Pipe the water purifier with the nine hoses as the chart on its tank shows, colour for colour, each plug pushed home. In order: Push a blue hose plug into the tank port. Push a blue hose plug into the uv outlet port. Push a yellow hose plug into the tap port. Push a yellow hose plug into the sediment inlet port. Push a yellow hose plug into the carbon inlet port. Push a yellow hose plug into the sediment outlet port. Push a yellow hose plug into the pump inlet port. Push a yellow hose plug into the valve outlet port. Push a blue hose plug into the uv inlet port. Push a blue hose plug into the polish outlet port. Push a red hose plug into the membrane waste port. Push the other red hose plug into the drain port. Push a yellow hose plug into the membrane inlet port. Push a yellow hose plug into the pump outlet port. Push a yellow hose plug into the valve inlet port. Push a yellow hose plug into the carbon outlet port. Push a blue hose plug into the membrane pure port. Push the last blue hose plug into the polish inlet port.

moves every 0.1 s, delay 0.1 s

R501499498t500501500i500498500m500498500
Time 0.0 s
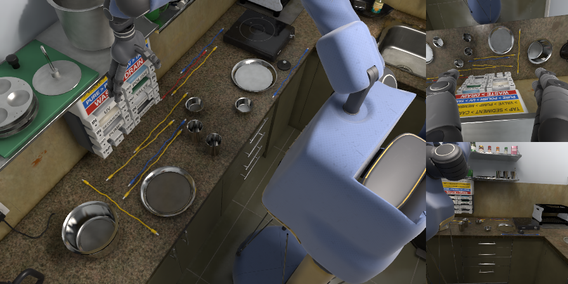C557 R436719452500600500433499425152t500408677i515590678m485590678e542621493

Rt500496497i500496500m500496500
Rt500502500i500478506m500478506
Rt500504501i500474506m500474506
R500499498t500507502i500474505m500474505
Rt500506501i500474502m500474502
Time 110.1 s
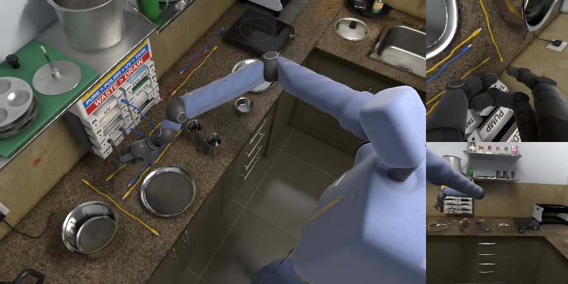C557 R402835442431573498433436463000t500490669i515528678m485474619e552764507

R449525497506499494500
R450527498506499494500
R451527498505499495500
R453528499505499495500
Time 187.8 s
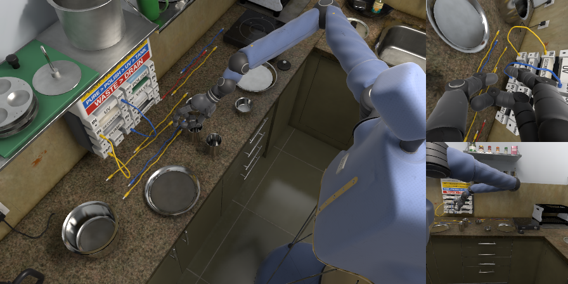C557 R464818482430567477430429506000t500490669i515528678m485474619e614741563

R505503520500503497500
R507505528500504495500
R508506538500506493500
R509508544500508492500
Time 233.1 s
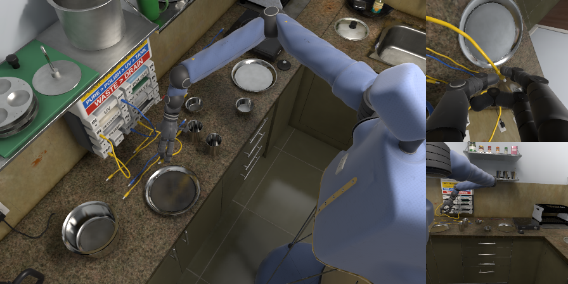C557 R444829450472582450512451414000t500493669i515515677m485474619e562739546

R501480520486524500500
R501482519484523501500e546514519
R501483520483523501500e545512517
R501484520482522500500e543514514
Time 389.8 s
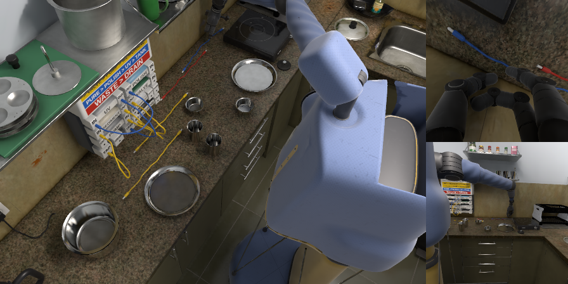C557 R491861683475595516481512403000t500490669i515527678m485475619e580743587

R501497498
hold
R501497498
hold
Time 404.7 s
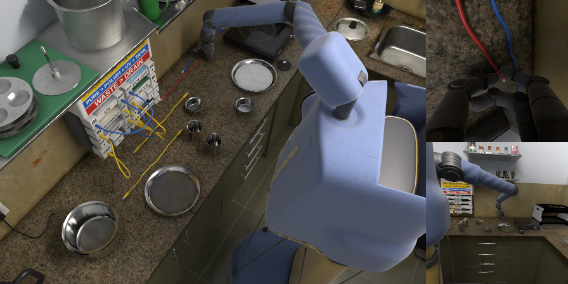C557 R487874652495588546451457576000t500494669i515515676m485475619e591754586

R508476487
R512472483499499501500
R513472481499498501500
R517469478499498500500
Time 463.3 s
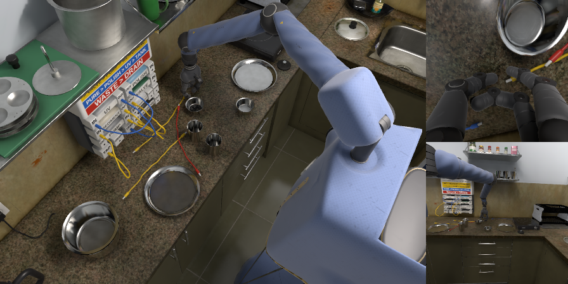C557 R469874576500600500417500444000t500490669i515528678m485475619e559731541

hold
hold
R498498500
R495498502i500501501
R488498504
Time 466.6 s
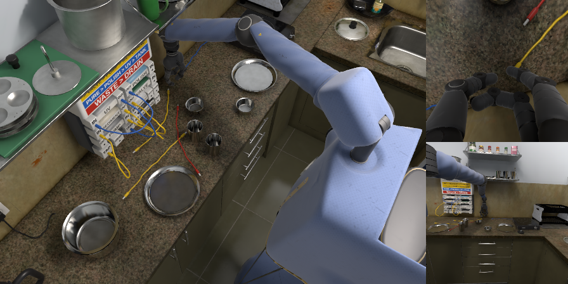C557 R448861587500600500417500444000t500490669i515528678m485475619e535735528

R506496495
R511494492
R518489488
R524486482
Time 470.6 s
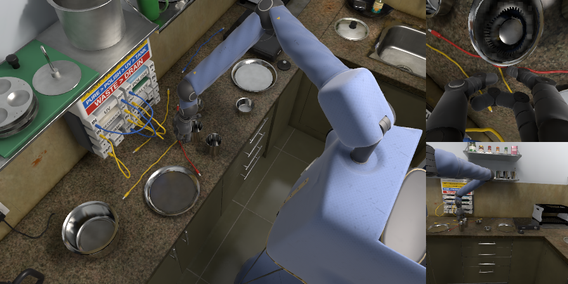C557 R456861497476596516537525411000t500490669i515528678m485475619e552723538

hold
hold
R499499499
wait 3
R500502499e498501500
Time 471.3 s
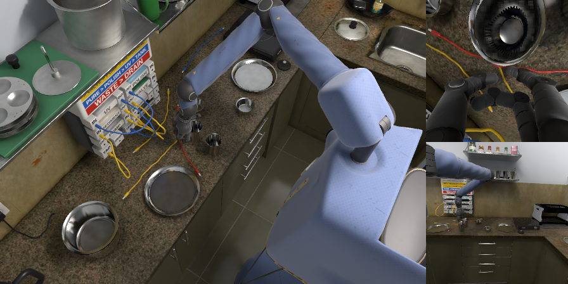C557 R456862497476596516537525411000t500490669i515528678m485475619e552723538

R500507499
R500512498
R500516498
R500516498
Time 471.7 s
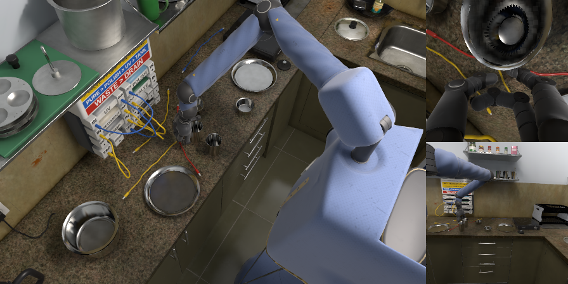C557 R456867497476596516537525411000t500490669i515528678m485475619e551726538

R501513499
R501508499
R501504498
R500501498
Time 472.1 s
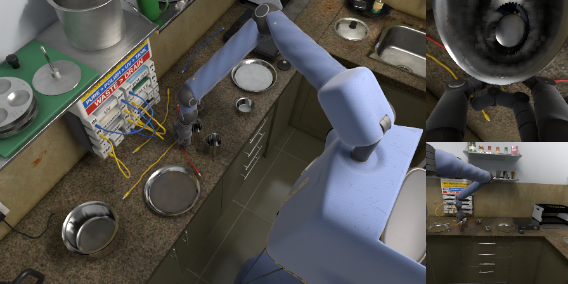C557 R456871497476596516537525411000t500490669i515528678m485475619e550729537

Ri500501500
Ri500503500
Ri500504500
Ri500505501
R497499497i500506501
R493498494i500506502
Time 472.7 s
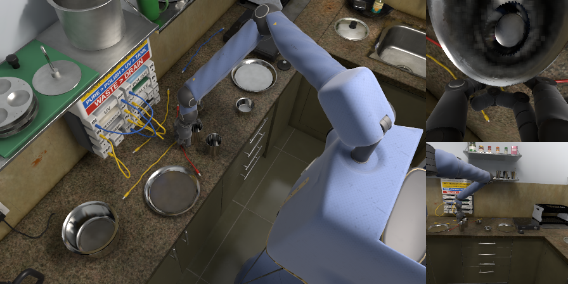C557 R455871497476596516537525411000t500490669i515529677m485475619e550729537

R488499490e487500494
R483499487
R480499485i500503502
R480500485i500501502
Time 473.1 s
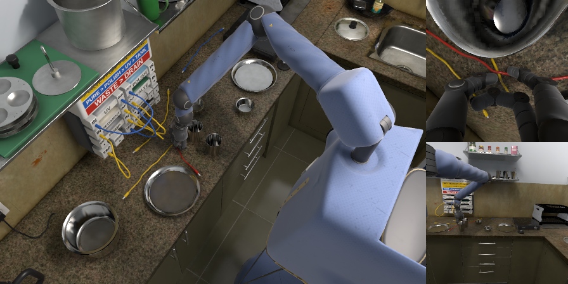C557 R449871493476596516538525411000t500490669i515530678m485475619e543729533

R485500489i500499502
R491499493i500499501
R497493497i500501500
R502485500i500502499
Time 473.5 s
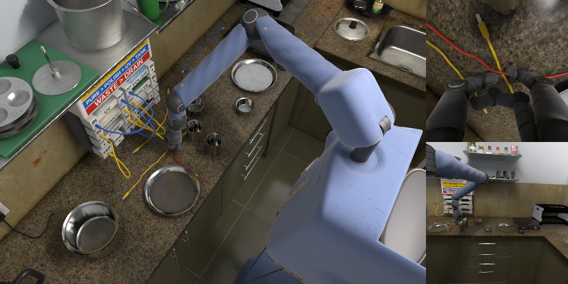C557 R445871490476596516537525411000t500490669i515528679m485475619e539729531

R506476502
R508472502e510483507
R506476503
R503483501
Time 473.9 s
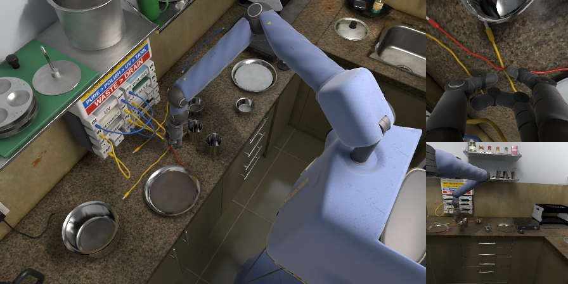C557 R447861492475595516537525411000t500490669i515529678m485475619e543723534

R502492499
Ri500499500
R500499499
hold
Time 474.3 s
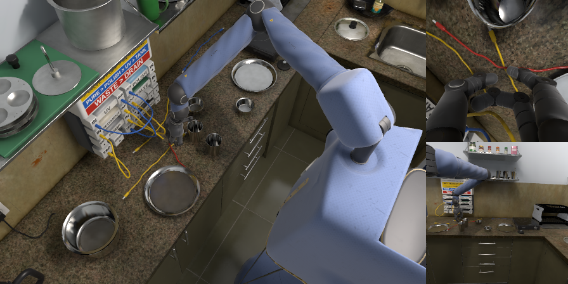C557 R447859492476596516537525411000t500490669i515529678m485475619e543722534

hold
hold
hold
hold
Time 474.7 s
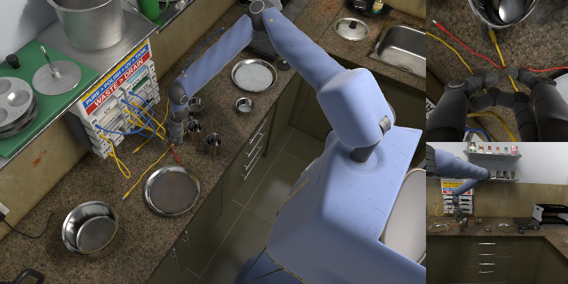C557 R447859492476596516537525411000t500490669i515528678m485475619e543722534

hold
hold
hold
hold
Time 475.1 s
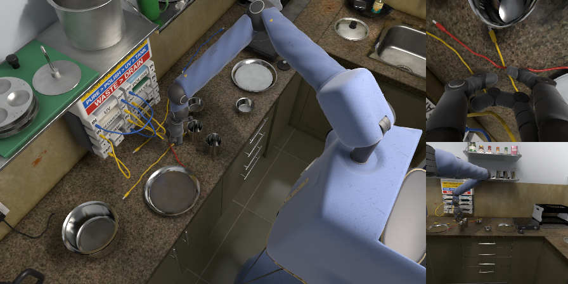C557 R447859492476596516537525411000t500490669i515528678m485475619e543722534

hold
hold
hold
hold
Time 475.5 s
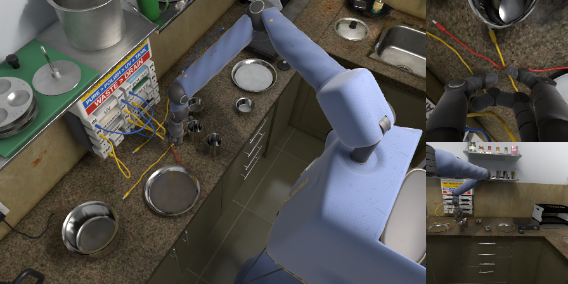C557 R447859492476596516537525411000t500490669i515528678m485475619e543722534

hold
hold
hold
hold
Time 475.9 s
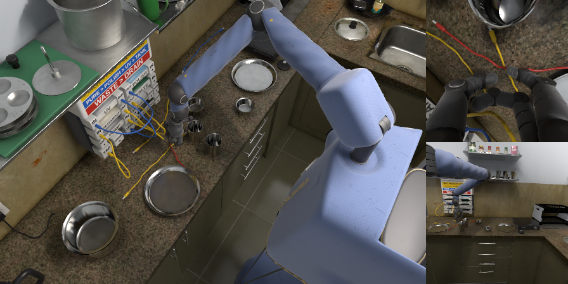C557 R447859492476596516537525411000t500490669i515528678m485475619e543722534

hold
hold
hold
hold
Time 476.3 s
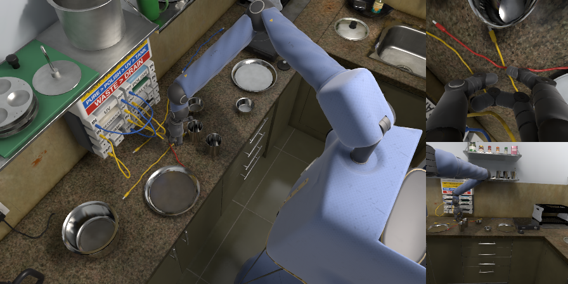C557 R447859492476596516537525411000t500490669i515528678m485475619e543722534

hold
hold
hold
hold
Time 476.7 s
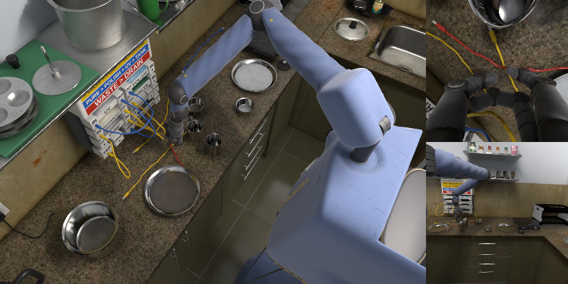C557 R447859492476596516537525411000t500490669i515528678m485475619e543722534

hold
hold
R501498500500502501500
R501498502499505501500
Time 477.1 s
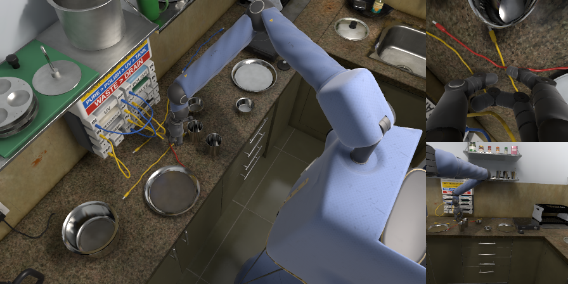C557 R447859492475595517536525410000t500490669i515528678m485475619e544722534

R501498505499510502500
R501498508498515503500
R501498511497520504500
R501498513497524504500
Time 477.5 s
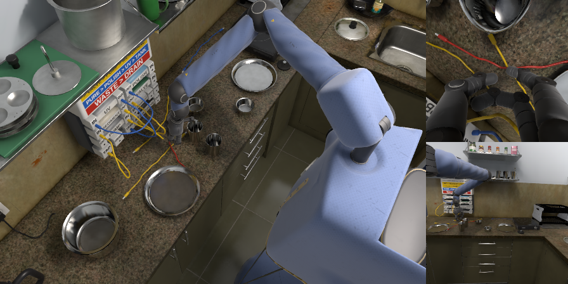C557 R448859496475595518516523404000t500490669i515528678m485475619e546724536

R501498514497526505500e505507503
R501498514496526505500e506505504
R501497515496526506500
R502499515497526506500
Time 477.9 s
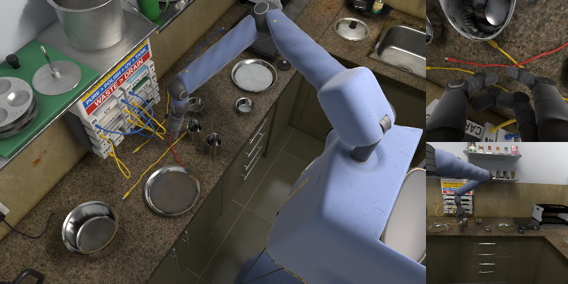C557 R448859503476595522478517404000t500490669i515528678m485475619e549727537

R502498516497526506500
R502499514496526506500
R501498515497526507500e506509502
R501498515497526507500e505506502
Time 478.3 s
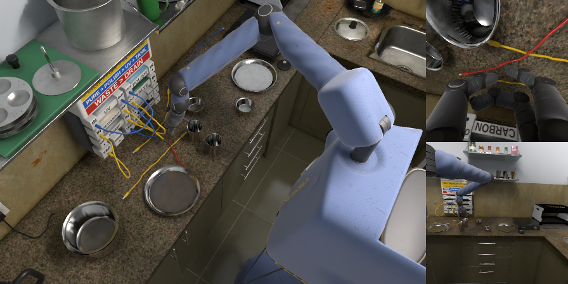C557 R449858510477594526442508419000t500490669i515528678m485475619e552731538

R501499515497526507500
R502499515497526507500
R502499515497526508500
R501499515497526509500
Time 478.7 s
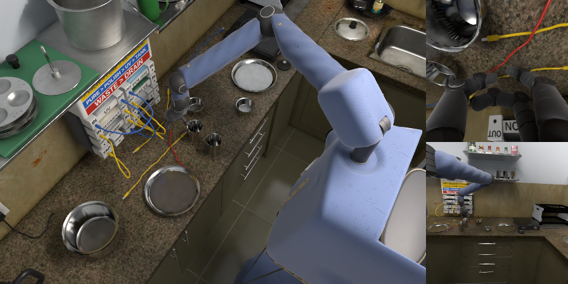C557 R449858517477593530416497446000t500490669i515528678m485475619e555734540

R502501515497526508500
R501500515497526508500e504509501
R501500516497526509500e506507502
R501501515497525509500
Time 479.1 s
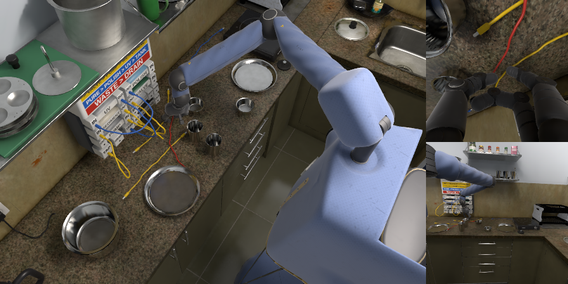C557 R450859524478592533403483482000t500490669i515528678m485475619e558737540

R502502515497525510500
R502502516497525510500
R502503516497525510500
R501505515498524509500e504513500
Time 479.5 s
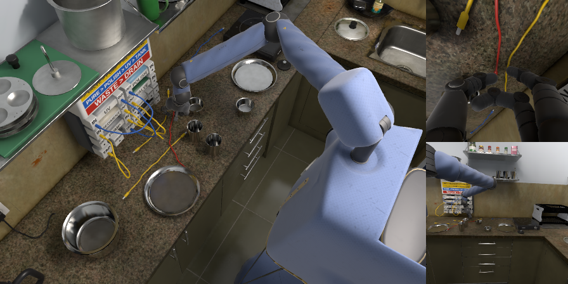C557 R450861532478591537406470519000t500490669i515528678m485475619e561743541

R501506514498522509500e504511500
R501507512498519508500e504510500
R502508510499515506500
R501508508499511505500
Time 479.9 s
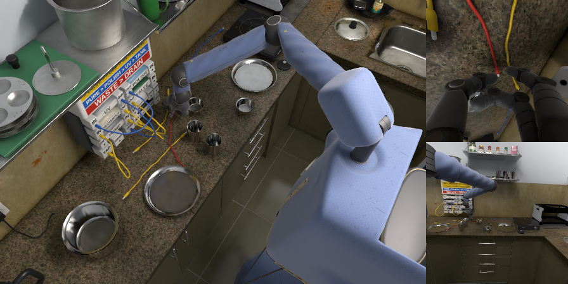C557 R451864538479589540419461545000t500490669i515528678m485475619e562746541

R501509506500507504500
R501507503500503502500
hold
R500499499
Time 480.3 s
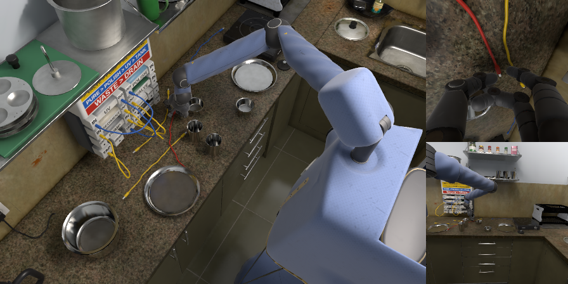C557 R451868540479589540424459550000t500490669i515528678m485475619e563749541

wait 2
R500503501500502501500
R499508502500504501500
R499513503
R499515503500502501500
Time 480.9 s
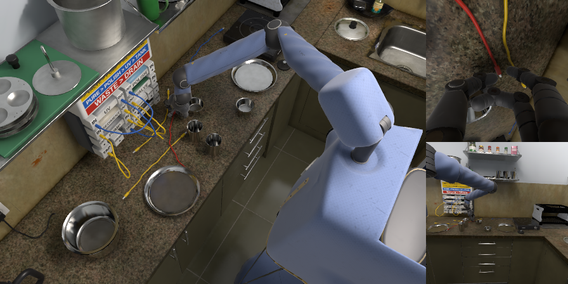C557 R450871541480589541426459553000t500490669i515528678m485475619e562752540

R500512503
R501506500
R501502499500500500500t500500499
Rt500501496
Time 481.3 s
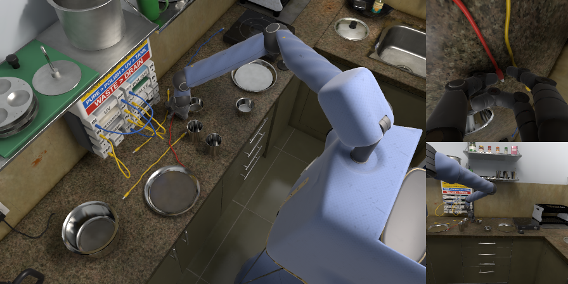C557 R450875542480589541427458554000t500491668i515528678m485475619e563754540

R500500499t500498497
Rt500497497
Rt500498497
Rt500500497
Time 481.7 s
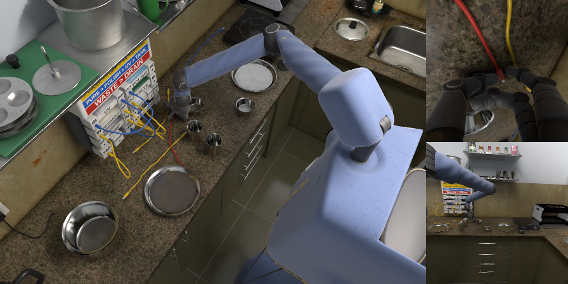C557 R450876542480589541427459554000t500491664i515528678m485475619e562754539

R501498498t500503499
Rt500503502
Rt500500505
Rt500498506
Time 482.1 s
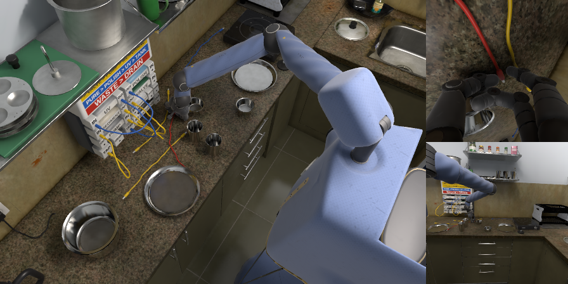C557 R450876542480589541427458554000t500493664i515528678m485475619e563754539

hold
hold
Rt500499499i500483497
Rt500500497
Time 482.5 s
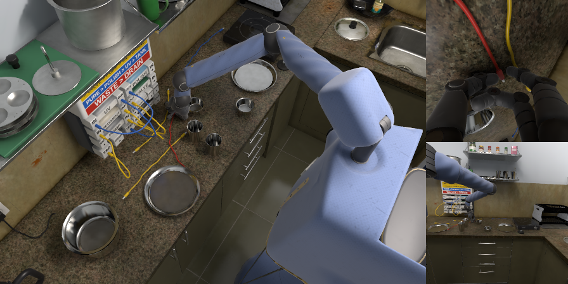C557 R450875542480589541427459554000t500492668i515528678m485475619e563754539

Rt500497497i500483497
Rt500499498i500483496
Rt500501497i500483495
Rt500505497
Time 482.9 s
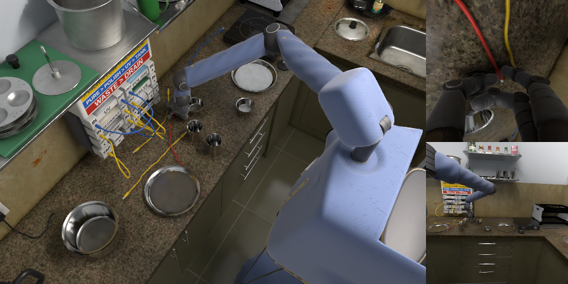C557 R450875542479589541427458554000t500489665i515516677m485475619e563754540

Rt500508497
Rt500511497
Rt500513496
Rt500514496
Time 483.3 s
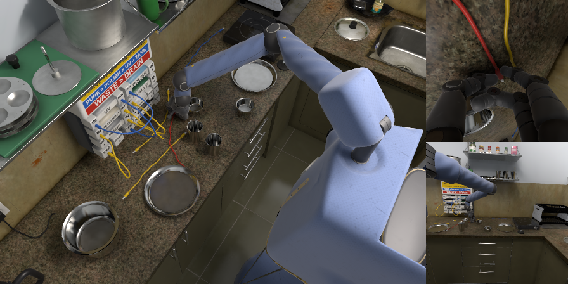C557 R450875542479589541427458554000t500492666i515516678m485475619e563754540

hold
Rt500512494
Rt500507495i500488497
Rt500503496i500503499
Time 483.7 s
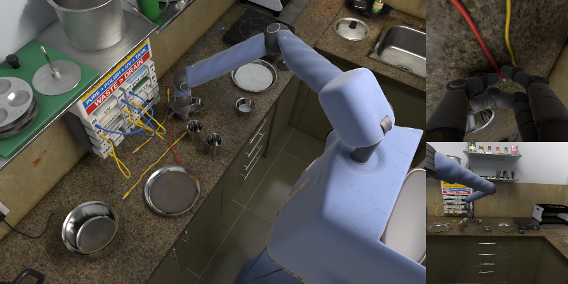C557 R450875542479589541427458554000t500493668i515517678m485475619e563754540

Rt500499497i500511499
Rt500496497i500510497
Rt500494498i500512498
Rt500496502i500505501
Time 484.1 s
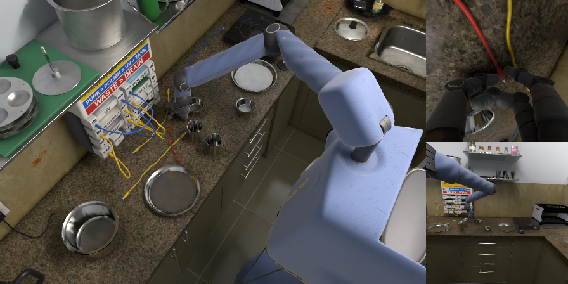C557 R450876542480589541427458554000t500492664i515526676m485475619e563754540

Ri500500502
Rt500500504i500496502
Rt500502503
Rt500503502
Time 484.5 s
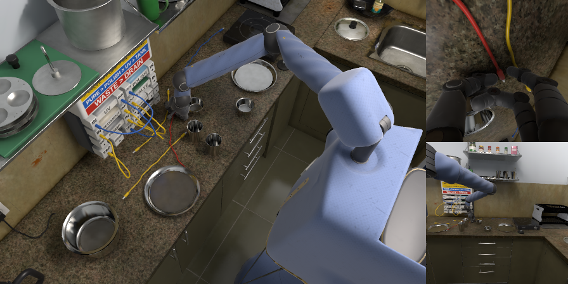C557 R450875542480589541427459554000t500490667i515528678m485475619e563754540

R500499499t500504500
Rt500503498
Rt500501496
Rt500495498
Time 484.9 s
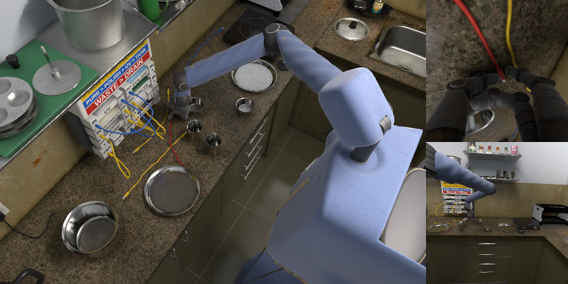C557 R450875542480589541427459554000t500495667i515526678m485475619e563754539

Rt500496500
Rt500497503
R500497499t500500503
hold
